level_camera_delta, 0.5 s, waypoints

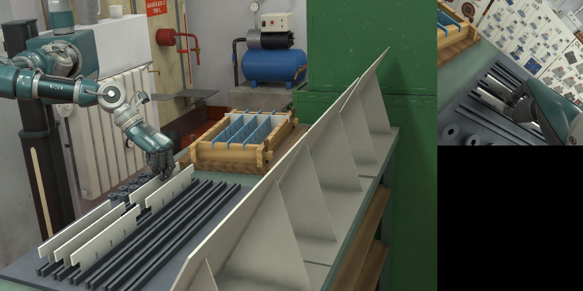R -176 480 1165, 0 100 0, 90 0 -44, 0, tips 15 38 125, 24 52 126, 7 53 125, -10 40 62, -21 39 56. Base. Camera 551, -2 34 94, 100 7 0

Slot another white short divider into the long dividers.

R512407525500489500501t502517494i498496498m499495498r500500496l500501496
